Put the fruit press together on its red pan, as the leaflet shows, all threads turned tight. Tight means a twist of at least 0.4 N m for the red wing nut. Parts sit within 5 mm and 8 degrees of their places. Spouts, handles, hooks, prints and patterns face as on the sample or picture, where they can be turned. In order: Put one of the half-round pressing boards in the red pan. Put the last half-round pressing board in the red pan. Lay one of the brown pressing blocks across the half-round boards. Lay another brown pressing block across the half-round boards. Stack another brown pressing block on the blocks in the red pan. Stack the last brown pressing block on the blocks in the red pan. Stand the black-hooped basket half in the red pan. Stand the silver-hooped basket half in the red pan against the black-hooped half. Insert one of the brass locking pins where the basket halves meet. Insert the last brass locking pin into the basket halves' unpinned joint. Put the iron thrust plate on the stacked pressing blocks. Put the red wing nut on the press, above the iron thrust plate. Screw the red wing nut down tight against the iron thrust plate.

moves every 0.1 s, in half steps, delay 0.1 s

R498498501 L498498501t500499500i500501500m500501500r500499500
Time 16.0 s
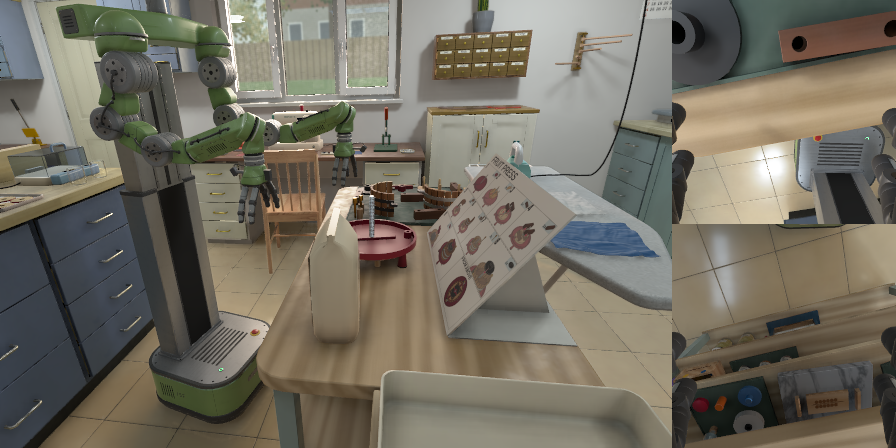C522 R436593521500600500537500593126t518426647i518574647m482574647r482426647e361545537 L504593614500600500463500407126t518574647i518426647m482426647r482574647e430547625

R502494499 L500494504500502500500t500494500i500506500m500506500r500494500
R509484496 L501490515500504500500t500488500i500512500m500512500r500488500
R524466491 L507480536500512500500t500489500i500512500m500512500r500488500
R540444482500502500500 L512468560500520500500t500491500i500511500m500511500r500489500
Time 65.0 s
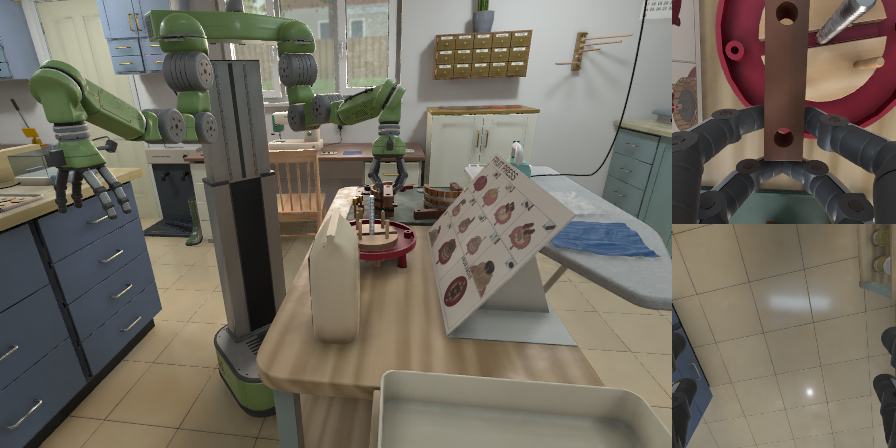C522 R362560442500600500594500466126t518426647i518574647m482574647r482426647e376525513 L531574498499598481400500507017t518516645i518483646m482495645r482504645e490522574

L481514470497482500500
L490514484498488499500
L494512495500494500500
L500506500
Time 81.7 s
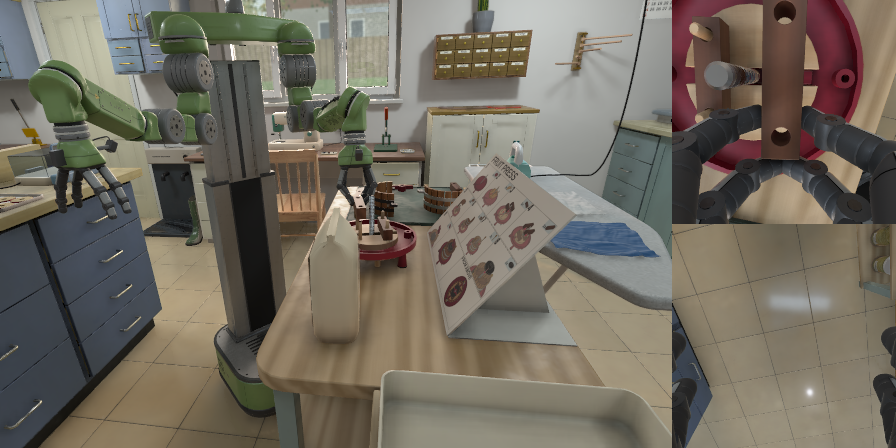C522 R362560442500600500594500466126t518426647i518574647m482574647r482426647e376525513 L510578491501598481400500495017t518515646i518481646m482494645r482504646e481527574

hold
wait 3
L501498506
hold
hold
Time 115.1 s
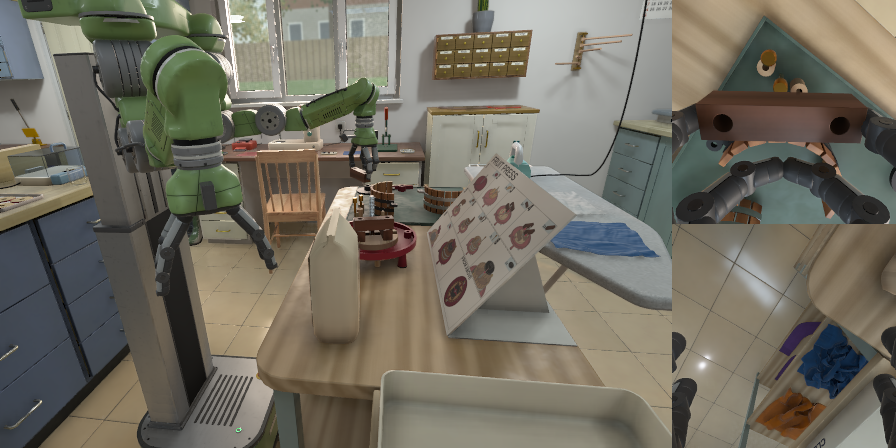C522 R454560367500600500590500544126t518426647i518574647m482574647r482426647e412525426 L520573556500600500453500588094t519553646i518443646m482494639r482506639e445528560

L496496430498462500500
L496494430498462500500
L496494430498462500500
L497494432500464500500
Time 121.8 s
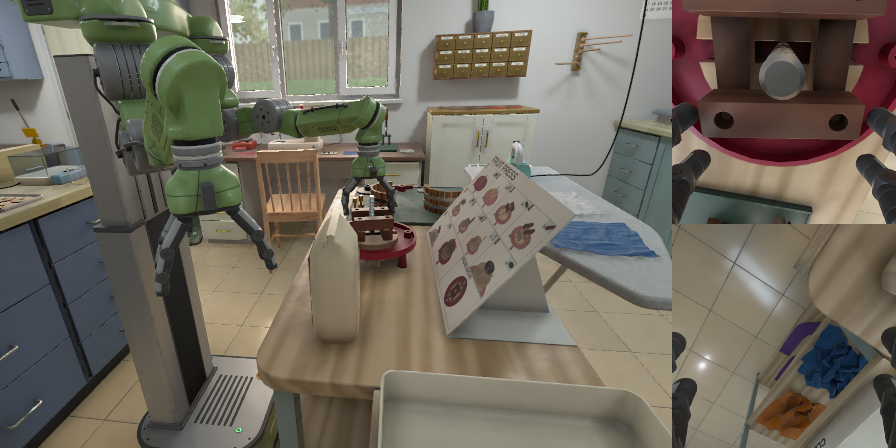C522 R454560366500600500590500544126t518426647i518574647m482574647r482426647e412524427 L518584494500600500400500494112t519563646i518435647m482438647r482562646e451522533

L505450568500504500500t500495500i500504500m500504499r500493500
L508466594500506500500t500489500i500510500m500510499r500488500
L510490610500506500500t500489501i500512500m500511500r500487501
L513504613500506502500t500491500i500512500m500512500r500487500
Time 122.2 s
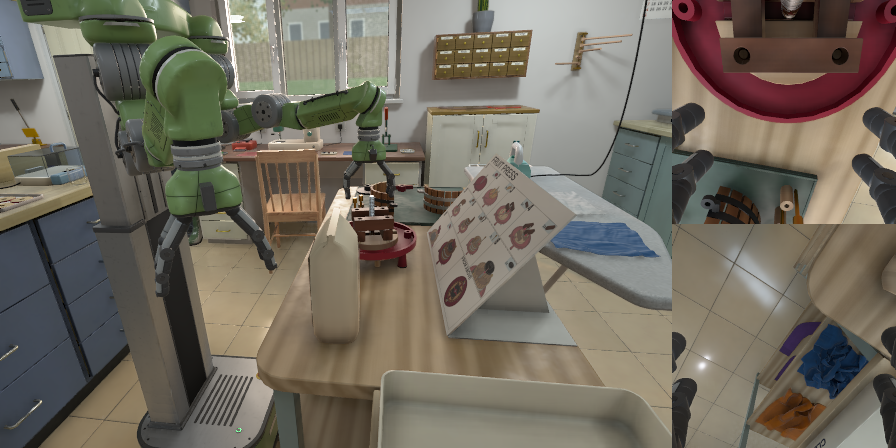C522 R454560366500600500590500544126t518426647i518574647m482574647r482426647e412524427 L520575509500600500400500497097t519556646i518443647m482444646r482554646e449520541

L513512613502506502500t500495500i500512500m500513500r500488500
L512514611502508500500t500496500i500512500m500512500r500488500
L510514612500508500500t500495500i500512500m500512500r500488500
L510512612500506500500t500493500i500512500m500512500r500488500
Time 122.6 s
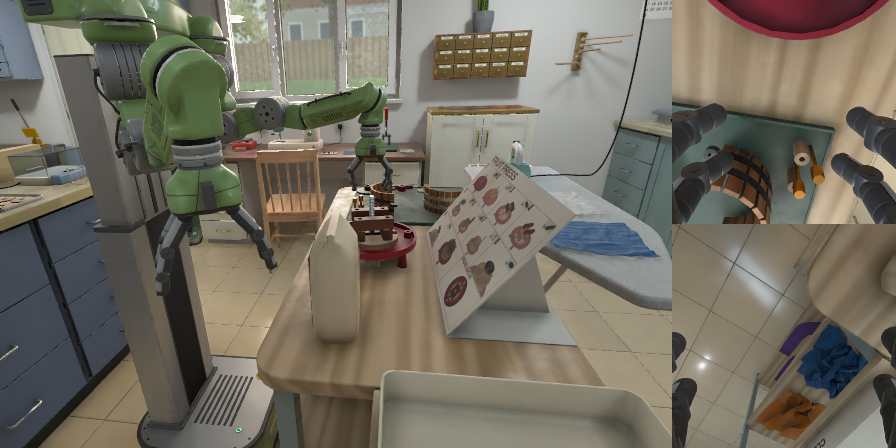C522 R454560367500600500590500544126t518426647i518574647m482574647r482426647e412524426 L522577529500600500400500502077t519549647i518455647m482457647r482542646e448522549

L511512614502506500500t500491500i500512500m500512500r500488500
L512514611502506500500t500491500i500512500m500512500r500488500
L511512603500506500500t500488500i500512500m500512500r500488500
L510510593500506498500t500488500i500512500m500511500r500494500
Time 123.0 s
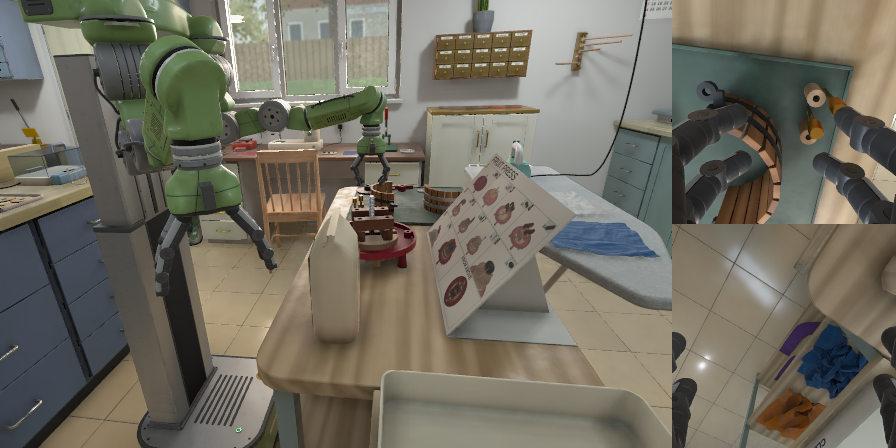C522 R454560367500600500590500544126t518426647i518574647m482574647r482426647e412524426 L525580552499600500400499506054t519539647i518469647m482471647r482528647e449525558

L507508578t500488500i500505500m500505500r500495500
L505508562502502500500t500488500i500506500m500505500r500496500
L503502542502502500500t500497499i500506498m500506498r500494498
L501500526t500488496i500522492m500522492r500479492
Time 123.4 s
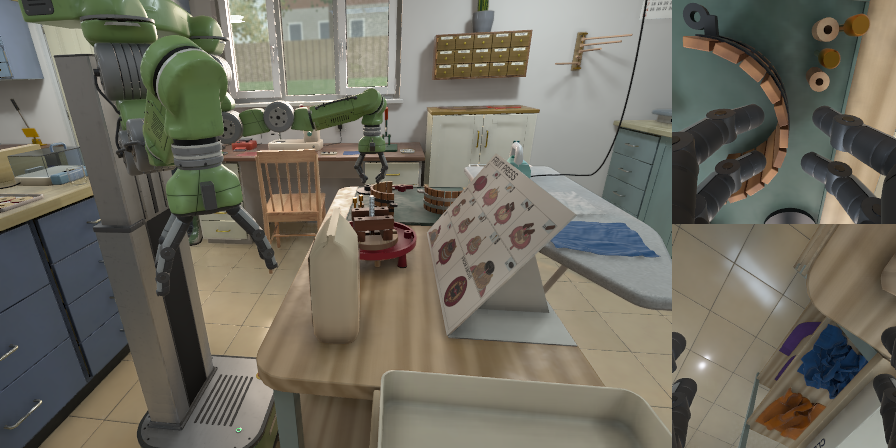C522 R454560367500600500590500544126t518426647i518574647m482574647r482426647e412524426 L527582568500600500400500509029t519525647i518479647m482480647r482520647e450526564

L499500512t500496500i500501500m500501500r500499500
Lt500491498i500509497m500509497r500491497
Lt500483494i500519491m500518491r500482491
Lt500502501i500493502m500492502r500507502
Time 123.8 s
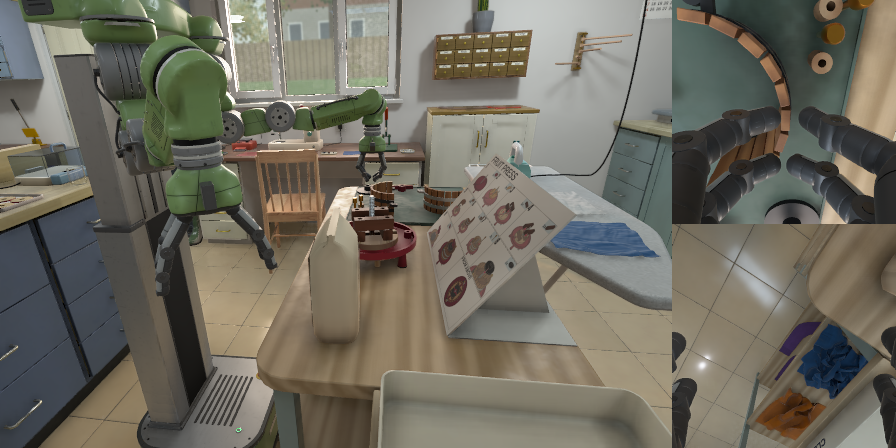C522 R454560367500600500590500544126t518426647i518574647m482574647r482426647e412524426 L528582572500600500401500510011t519516645i518489644m482490644r482511644e451526566

Lt500507503m500488504
hold
Lr500506502
hold
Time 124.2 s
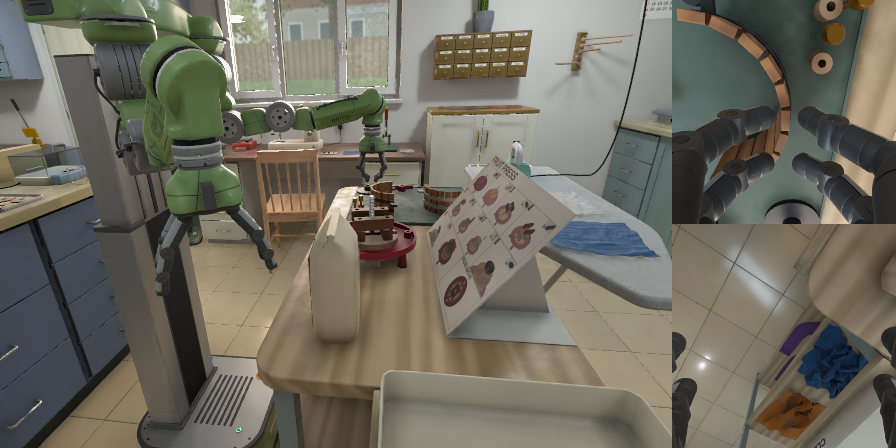C522 R454560367500600500590500544126t518426647i518574647m482574647r482426647e412524426 L528582572500600500400500510017t519517646i518485646m482484646r482516646e451526566

hold
L498512500
L498526500
L498540500
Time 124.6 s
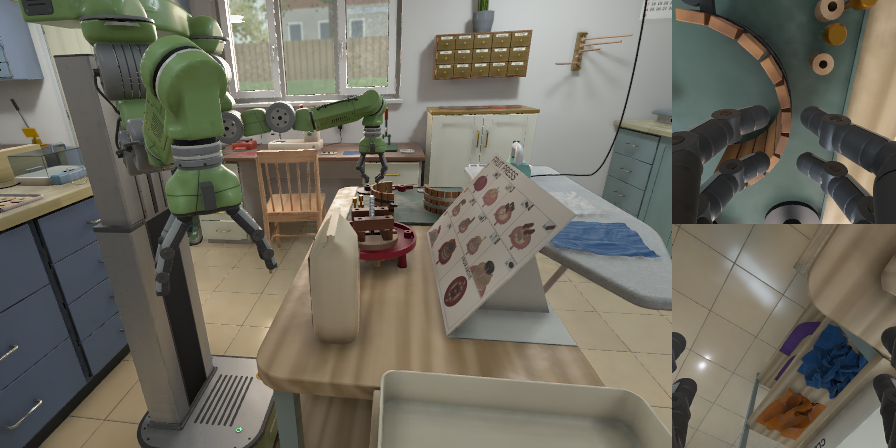C522 R454560367500600500590500544126t518426647i518574647m482574647r482426647e412524426 L528584571500600500400500510020t519518646i518482646m482483646r482517646e451526565

L498542500
L498534500
L498520502
hold
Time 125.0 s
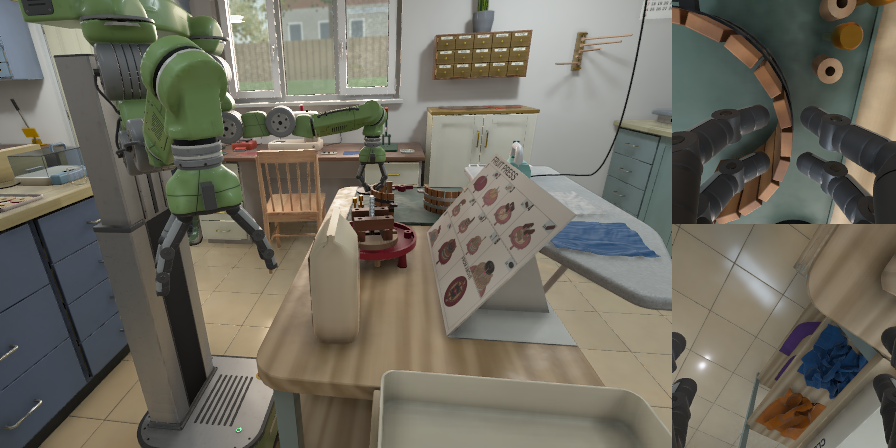C522 R454560367500600500590500544126t518426647i518574647m482574647r482426647e412524426 L528591571499600500401499510020t519518646i518482646m482482646r482517646e451530565

hold
hold
Lt500495500i500504500m500504500r500496500
hold
Lt500495500m500504500r500495500
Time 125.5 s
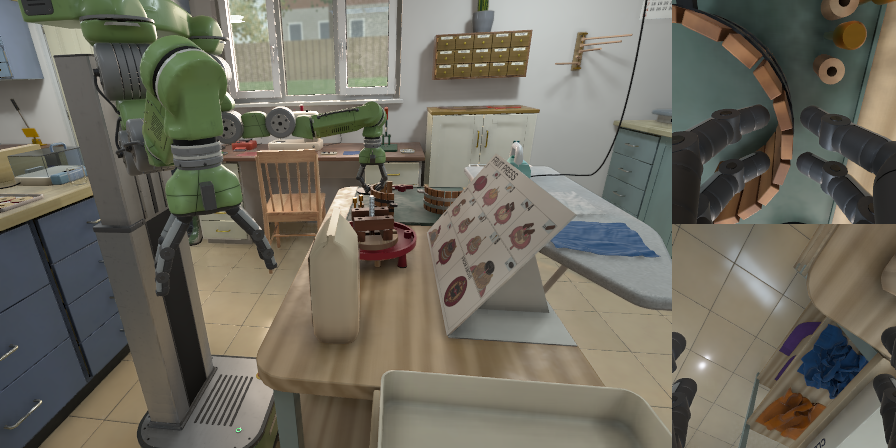C522 R454560367500600500590500544126t518426647i518574647m482574647r482426647e412524426 L528592571500600500400500510018t519517646i518483646m482483646r482517646e451531565

Lt500495500i500504500m500504500r500495500
Lt500495500i500504500m500504500r500495500
Lt500495500i500504500m500504500r500495500
Lt500501500i500499500m500499500r500498500
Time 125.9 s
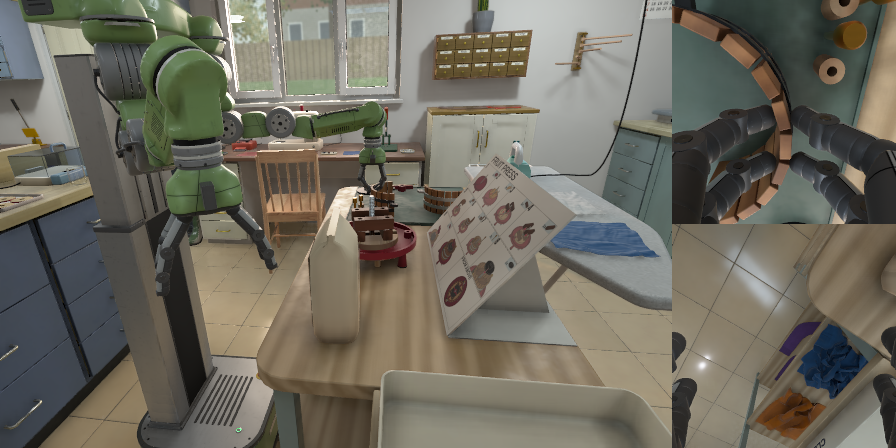C522 R454560367500600500590500544126t518426647i518574647m482574647r482426647e412524426 L528592571500600500400500510008t519511647i518487646m482487646r482512647e451531565

Lt500494497i500509496m500510496r500491496
Lt500487493i500519491m500519491r500482491
Lt500482491i500526487m500526486r500475486
hold
Li500523488
Lm500524488
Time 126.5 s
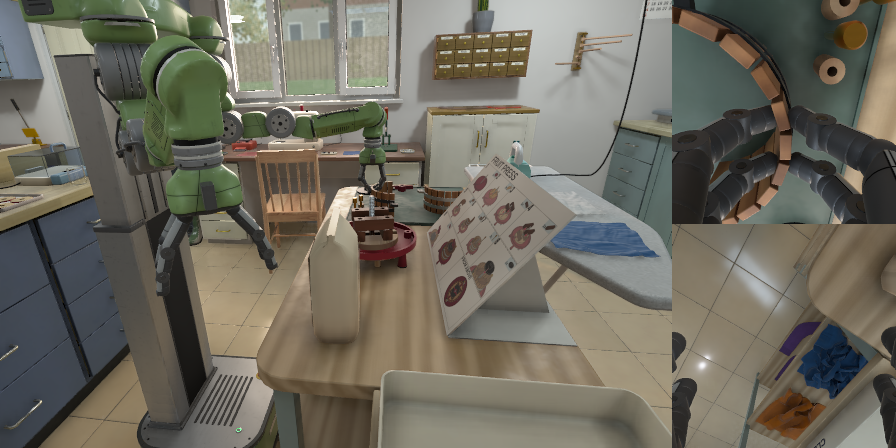C522 R454560367500600500590500544126t518426647i518574647m482574647r482426647e412524426 L528592571500600500401500510003t519509646i518489646m482490646r482509646e451531565

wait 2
L498490500e502486500
L498478498
L497452494500504500500
L494434487500508500500
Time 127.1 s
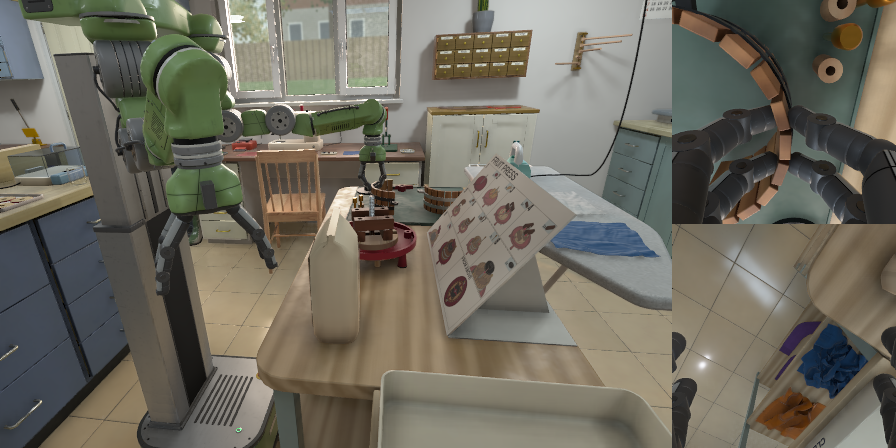C522 R454560367500600499590500544126t518426647i518574647m482574647r482426647e412524426 L528589571500600500401500510003t519509646i518489646m482490646r482509646e451529565

L495416468500516498500
L491416451500524500500
L487428441500532500500
L489446437498538500500
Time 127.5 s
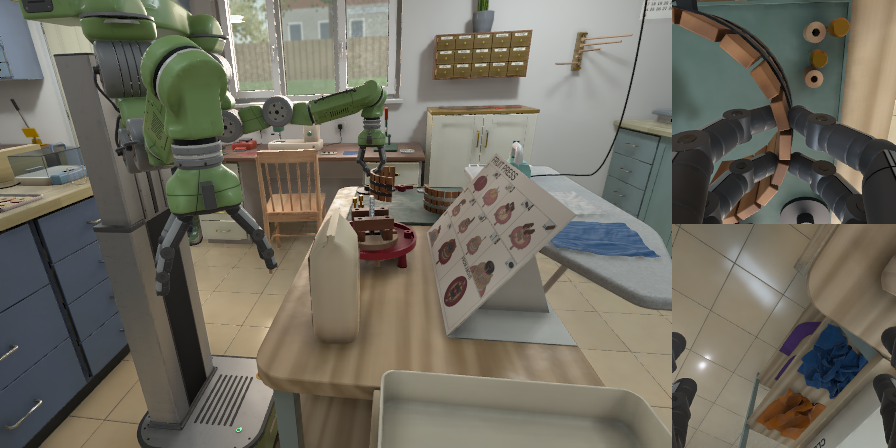C522 R454560367500600499590500544126t518426647i518574647m482574647r482426647e412524427 L526572562500600501404500526003t519509646i518489646m482490646r482509646e449520561

L489462435498538502500
L489468435500538502500
L489472435500538500500
L489474435500538500500
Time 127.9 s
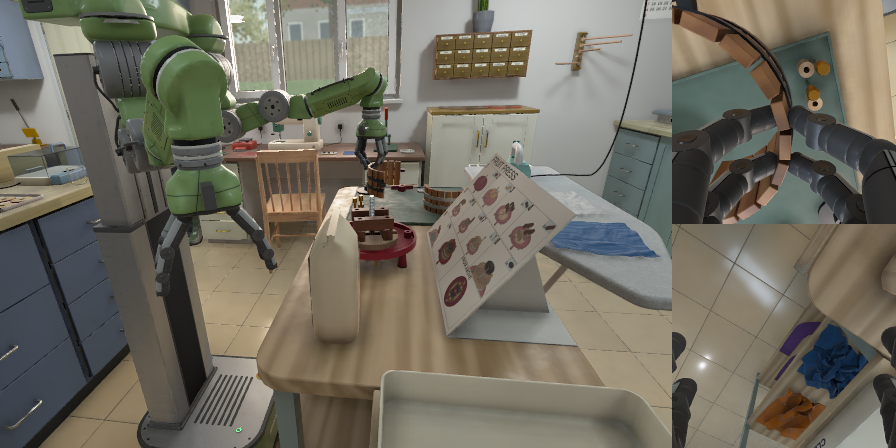C522 R454560367500600500590500544126t518426647i518574647m482574647r482426647e412524426 L525566550500600501413499549003t519509646i518489646m482490646r482509646e449517557

L487474435498538500500
L487474435498538500500
L489474437500538500500
L489474433500538500500
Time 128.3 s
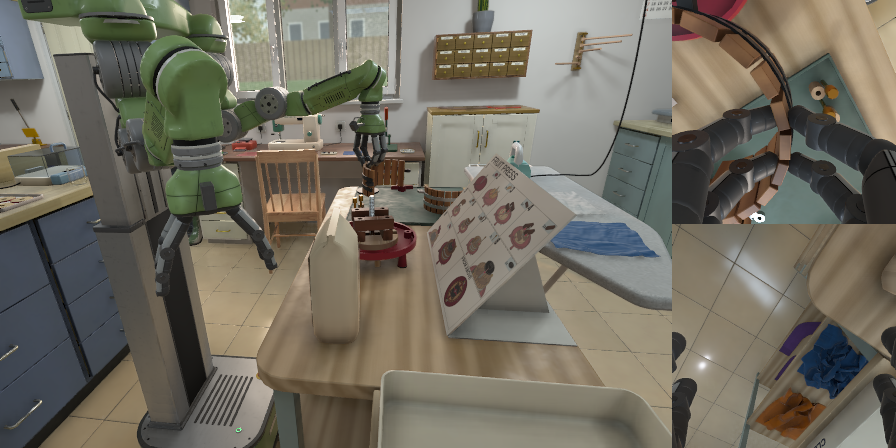C522 R454560366500600500590500544126t518426647i518574647m482574647r482426647e412524427 L523561536500600501429499571003t519509646i518489646m482490646r482509646e449515552

L489474433498538500500
L489474435498538500500
L489476437498538500500
L487480437500538500500
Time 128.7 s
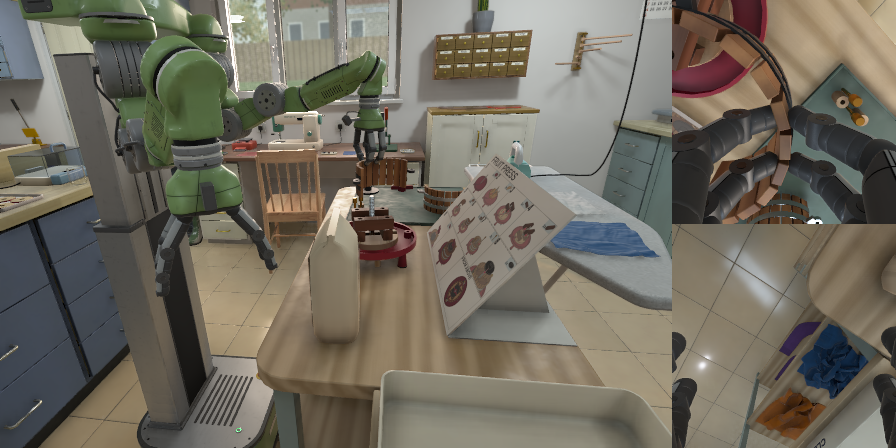C522 R454560366500600500590500544126t518426647i518574647m482574647r482426647e412524427 L521556522500600501451499587003t519509646i518489646m482490646r482509646e449512546

L487490437498538500500
L487502435498538498500
L487528441498534498500
L491550451500532500500
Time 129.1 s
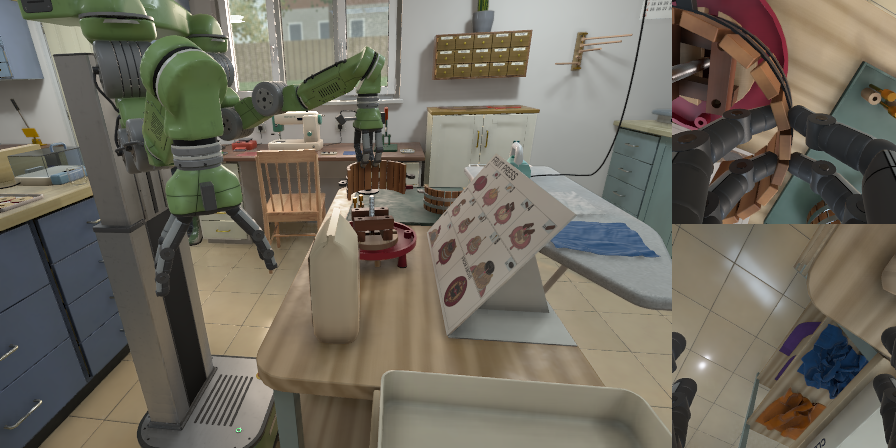C522 R454560366500600500590500544126t518426647i518574647m482574647r482426647e412524427 L519555508500600500477500597003t519509646i518489646m482490646r482509646e450511539

L493566471500524500500
L496566486498516498500
L496558498498510498500
L496542502498506500500
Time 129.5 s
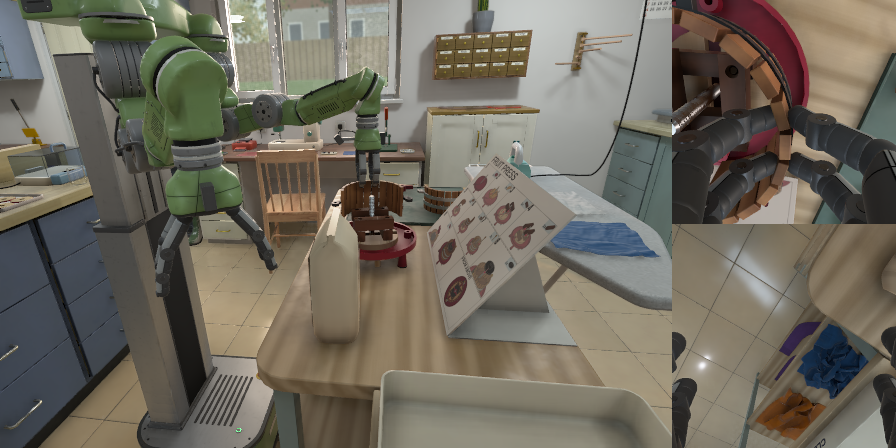C522 R454560366500600500590500544126t518426647i518574647m482574647r482426647e412524427 L518569502500600501492499600003t519509646i518489646m482490646r482509646e450519536

L496524502
L498512502500502500500
hold
L498498502
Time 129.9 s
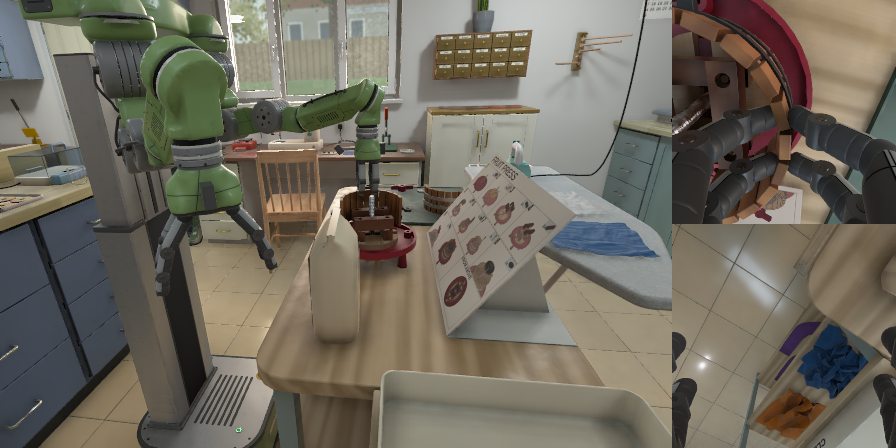C522 R454560367500600500590500544126t518426647i518574647m482574647r482426647e412524427 L518574502500600501494499600003t519509646i518489646m482490646r482509646e450523536

hold
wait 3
L496496504
hold
hold
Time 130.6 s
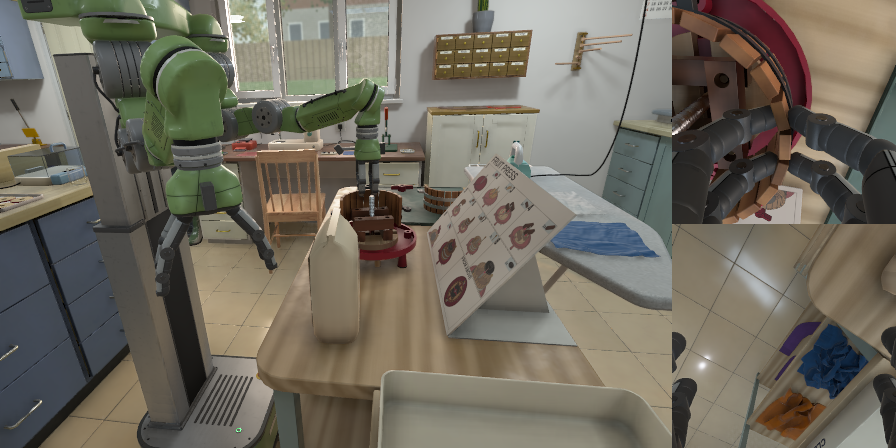C522 R454560366500600500590500544126t518426647i518574647m482574647r482426647e412524427 L518574502500600501494499600003t519509646i518489646m482490646r482509646e450523536

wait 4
L498502500498500498500
L500508498496500498500
L500518496494502499500
L499522494494502499500
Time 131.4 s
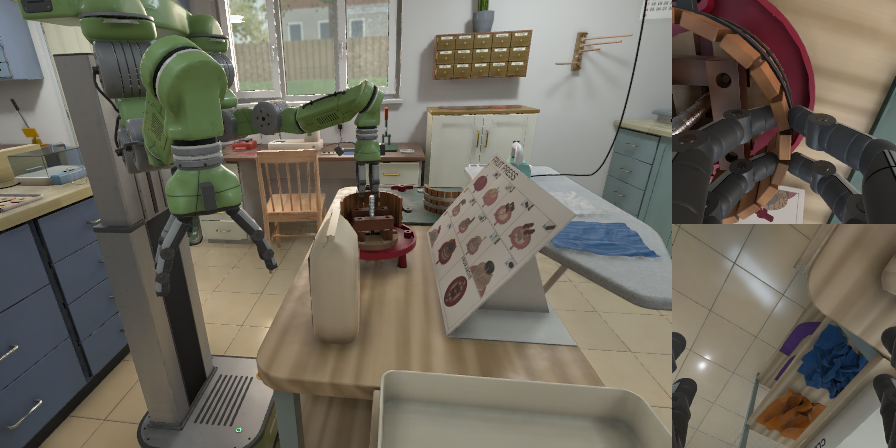C522 R454560366500600500590500544126t518426647i518574647m482574647r482426647e412524427 L518575501500600499495501600003t519509646i518489646m482490646r482509646e449524536

L498524496
L498520498
L498516500498500500500
L498508500
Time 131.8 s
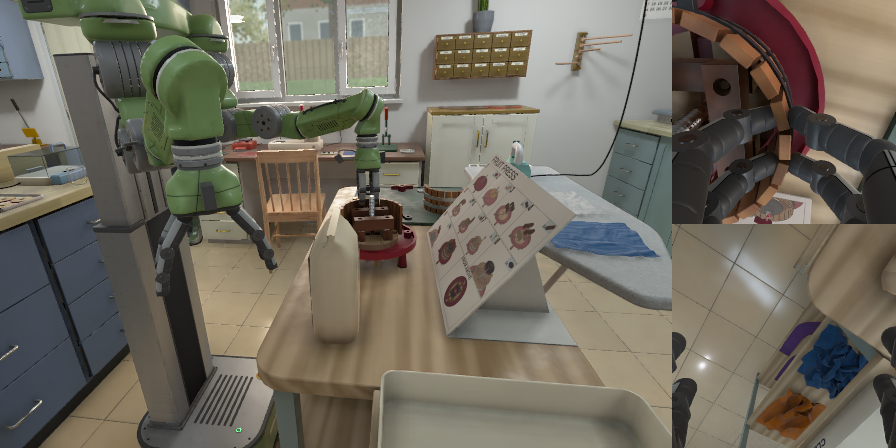C522 R454560366500600500590500544126t518426647i518574647m482574647r482426647e412524427 L518580500501600497495503600003t519509646i518489646m482490646r482509646e449527537

L498504502
L498504502
hold
Lm500524487
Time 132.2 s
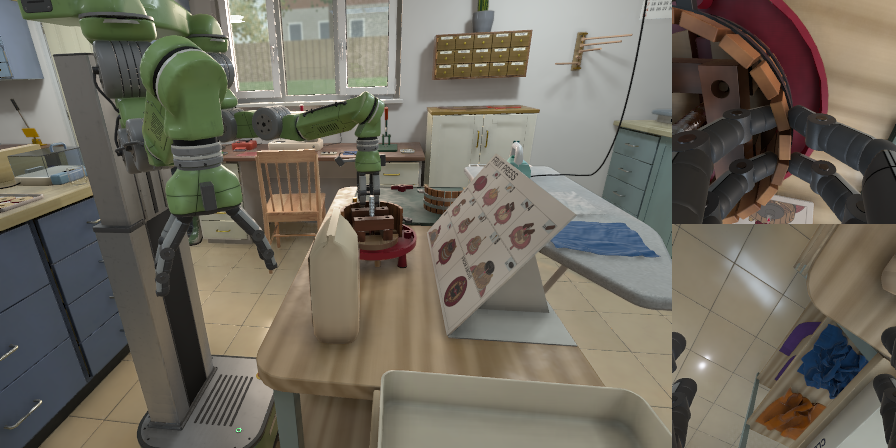C522 R454560366500600500590500544126t518426647i518574647m482574647r482426647e412524427 L518582500501600496495504600003t519509646i518489646m482490646r482509646e449528537

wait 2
Lt500492496i500512494m500513494r500487494
Lt500501500i500501500m500501500r500499500
Li500499500m500499500r500501500
L496500504t500502500i500499500m500499500r500502500
Lt500502500i500498500m500499500r500502500
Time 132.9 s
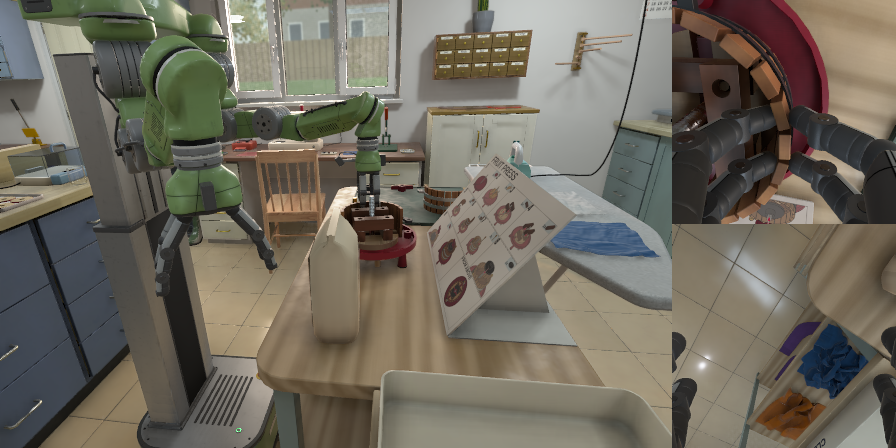C522 R454560366500600500590500544126t518426647i518574647m482574647r482426647e412524427 L518582500501600496495504600007t519511646i518488646m482488647r482511646e449528537

Lt500502500i500498500m500498500r500502500
Lt500502500i500498500m500497500r500502500
L498498502
Lt500502500m500499500r500502500
Lt500502500m500499500r500502500
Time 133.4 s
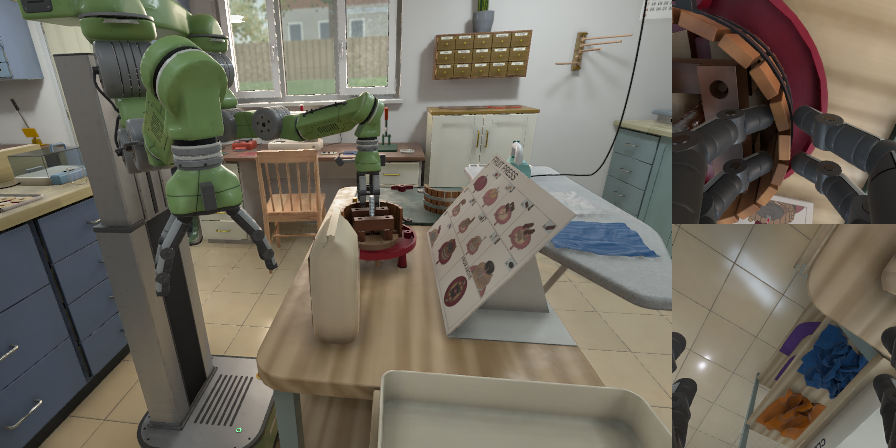C522 R454560366500600500590500544126t518426647i518574647m482574647r482426647e412524427 L518582500501600496495504600013t519514646i518485646m482485646r482514646e449528537

Lr500502500
Li500499500
Lt500501500
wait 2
L498490502
L499478506
L502458522
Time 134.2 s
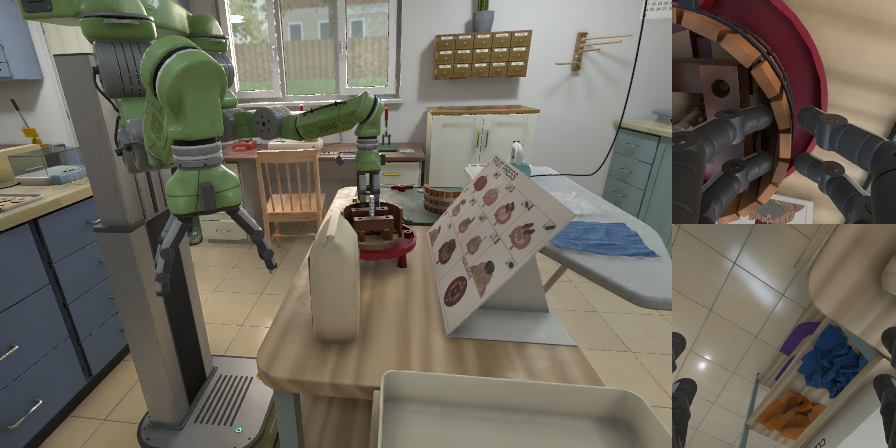C522 R454560366500600500590500544126t518426647i518574647m482574647r482426647e412524427 L518581500501600496495504600016t519516646i518484646m482484647r482516646e449528537

L507446544t500502500i500498500m500498500r500502500
L514452571502498500500
L520470592r500502500
L524490604
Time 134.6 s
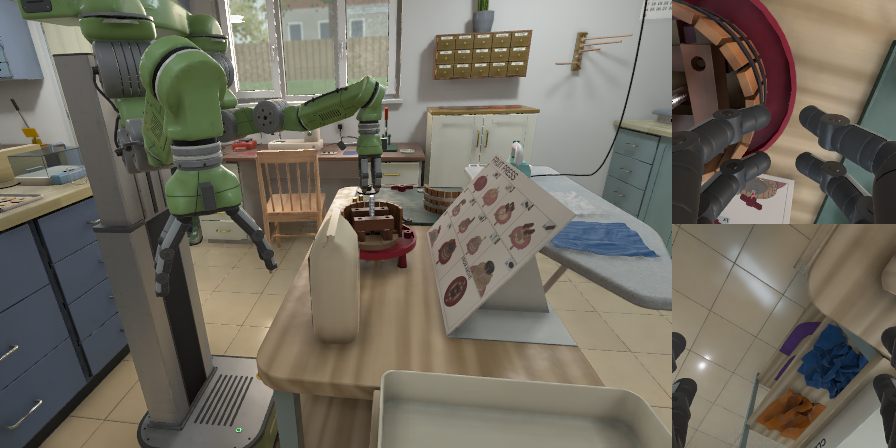C522 R454560366500600500590500544126t518426647i518574647m482574647r482426647e412524427 L522571513501600497494503600019t519518646i518482646m482483647r482517646e450523542

L524502606500498502500
L524506606
L524506606502498500500
L524508606502498500500
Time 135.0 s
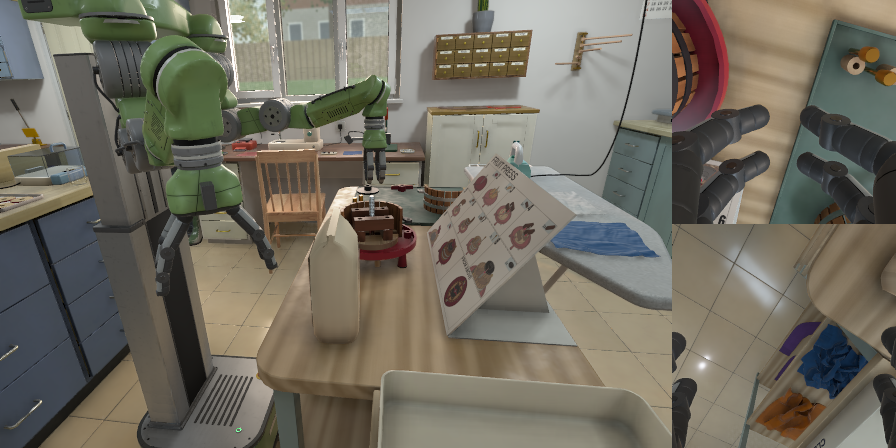C522 R454560367500600500590500544126t518426647i518574647m482574647r482426647e412524427 L527572534500600497493503600019t519518646i518482646m482482647r482518646e452524551

Re502498500 L522508606502498500500e521512540
L522508606502498500500
L522508608502498500500
L524506606502498500500
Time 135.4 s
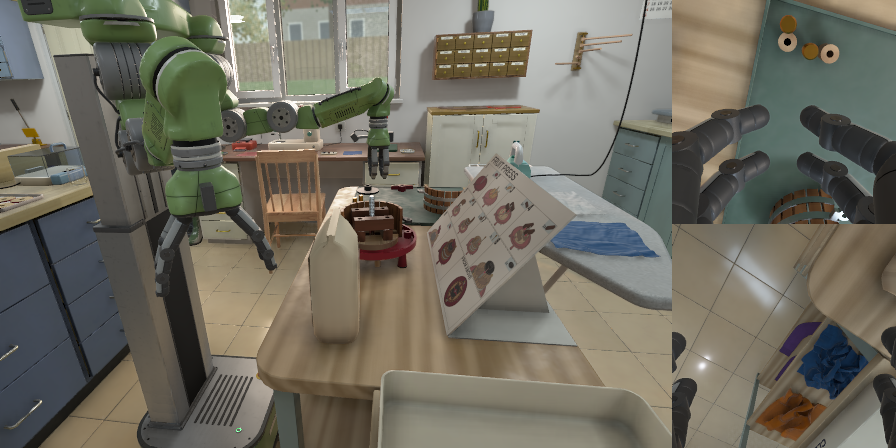C522 R454560366500600500590500544126t518426647i518574647m482574647r482426647e412524427 L531574553500600498492502600020t519518646i518482646m482482647r482518646e455526558

L524508606
L524506606502498498500
L522506604
L521506596502498500500
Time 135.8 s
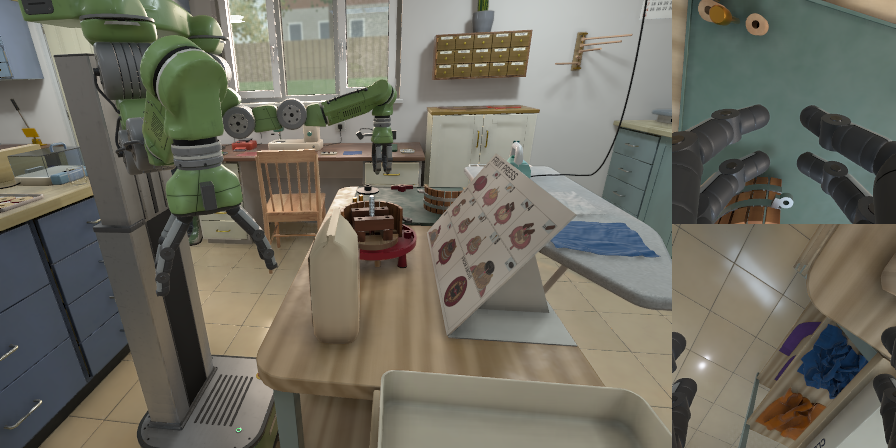C522 R454560367500600500590500544126t518426647i518574647m482574647r482426647e412524427 L538576578500600498491502600020t519518646i518482646m482482647r482518646e461524569

L517506585502498500500
L513504561
L506502538502498498500
L502498516
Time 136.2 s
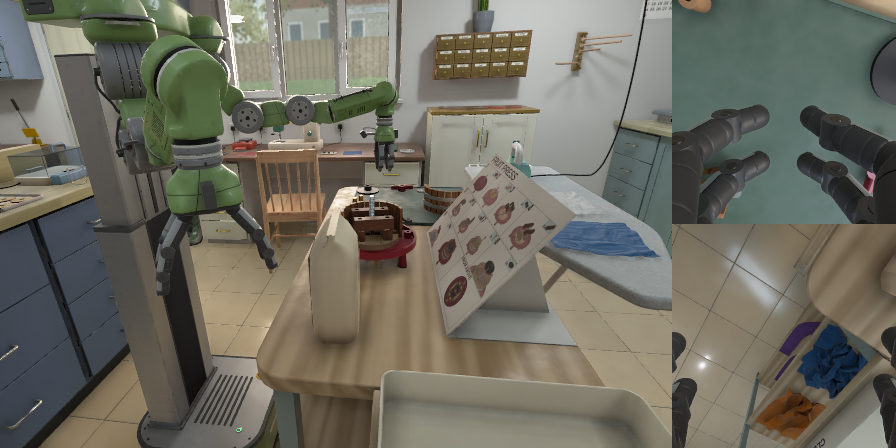C522 R454560367500600500590500544126t518426647i518574647m482574647r482426647e412524427 L541577590499600499490501599020t519518646i518482646m482482647r482518646e465522575

hold
hold
hold
hold
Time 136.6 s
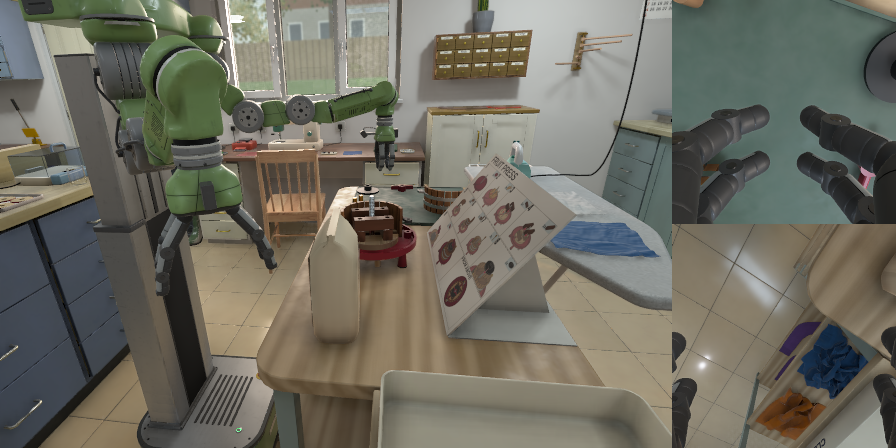C522 R454560367500600500590500544126t518426647i518574647m482574647r482426647e412524427 L541577592500600499489501599020t519518646i518482646m482482647r482518646e465522576

hold
L498500500
L498500498
hold
hold
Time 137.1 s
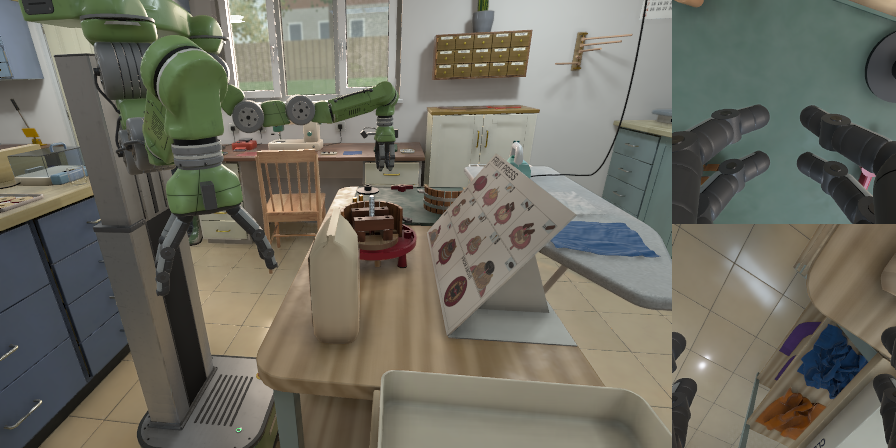C522 R454560367500600500590500544126t518426647i518574647m482574647r482426647e412524427 L541577591500600499489501599020t519518646i518482646m482482647r482518646e466522576

hold
B502502496
B506506485
B513512468
L500502502 B521517451
